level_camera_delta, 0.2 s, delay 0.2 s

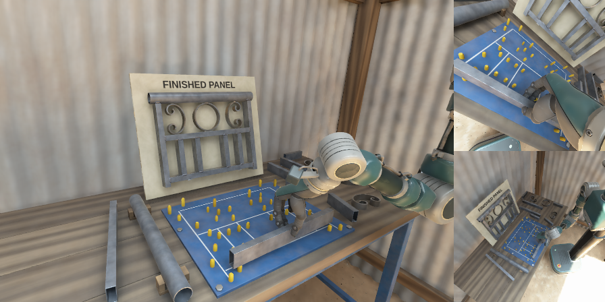R 157 346 505, 2 100 -9, -52 9 85, 12, tips 14 29 124, 25 56 125, 6 56 126, -10 43 56, -22 42 51. Base. Camera 400, 1 30 95, 100 -3 0

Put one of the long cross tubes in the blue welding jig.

R497505504500500500488t502527490i497489496m499485493r500500500l501500501 B500500500
